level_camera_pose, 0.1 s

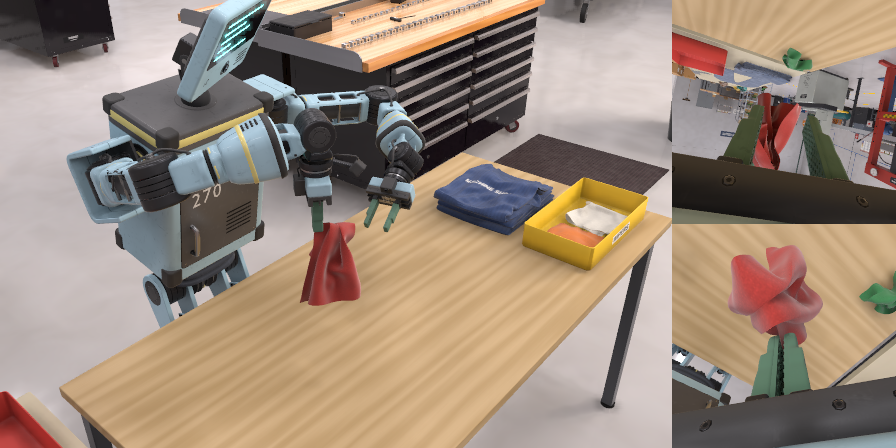R -54 725 1226, -1 100 0, 15 0 -99, 3. L 81 857 1448, -39 44 -81, 90 0 -43, 40. Base. Camera 1138, -1 51 86, 100 2 0
R486681557499600500515500401003 L520714612461544419590500457040 B500500500

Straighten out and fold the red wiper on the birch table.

R486681556499600500526500403005 L521715610460542418590500456040
